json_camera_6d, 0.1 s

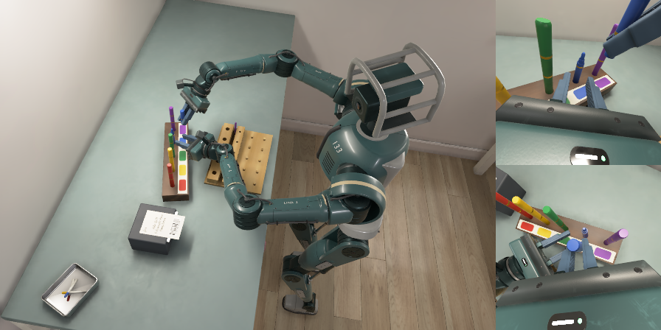R -241 -167 1436, -52 74 42, -59 -67 45, 15. L -250 -95 1469, -82 -27 50, 55 -64 54, 30. Base. Camera 1219, 7 -60 -80
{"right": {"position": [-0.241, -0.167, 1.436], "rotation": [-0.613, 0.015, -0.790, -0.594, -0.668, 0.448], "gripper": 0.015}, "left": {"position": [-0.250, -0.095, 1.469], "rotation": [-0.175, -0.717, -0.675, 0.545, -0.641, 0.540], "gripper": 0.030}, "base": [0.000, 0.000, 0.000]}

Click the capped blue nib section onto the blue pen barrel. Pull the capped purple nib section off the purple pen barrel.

{"right": {"position": [-0.249, -0.165, 1.437], "rotation": [-0.613, 0.015, -0.790, -0.594, -0.668, 0.448], "gripper": 0.000}, "left": {"position": [-0.250, -0.095, 1.469], "rotation": [-0.175, -0.718, -0.674, 0.546, -0.641, 0.540], "gripper": 0.030}, "base": [0.000, 0.000, 0.000]}
